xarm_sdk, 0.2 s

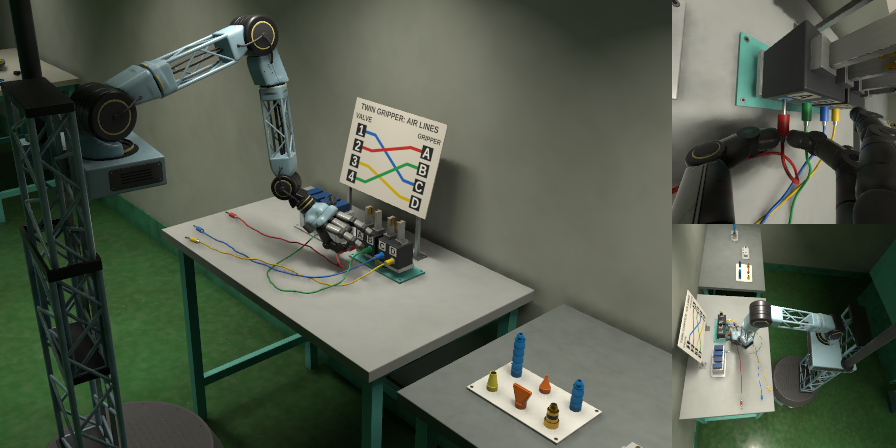R 732 -135 61, 48 -54 -69, 8 -76 65, 7, tips 0 -17 159, 30 95 176, 0 13 161, -30 95 176. Base. Camera -448 -1943 1116, 48 77 -41, 85 -53 0
arm.set_servo_cartesian([732.1, -135.0, 61.0, 136.6, -18.7, 23.0])
arm.set_gripper_position(41)
arm.move_thumb(0.0, -17.4, 159.1)
arm.move_index(30.3, 94.8, 176.4)
arm.move_middle(0.0, 13.3, 160.6)
arm.move_ring(-30.3, 94.5, 176.2)
base.move(0.0, 0.0, 0.0)

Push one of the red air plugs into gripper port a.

arm.set_servo_cartesian([745.7, -133.6, 61.1, 135.6, -21.2, 20.3])
arm.set_gripper_position(0)
arm.move_thumb(0.0, 0.7, 146.9)
arm.move_middle(0.0, -13.4, 142.5)
arm.move_ring(-30.3, 94.2, 176.3)
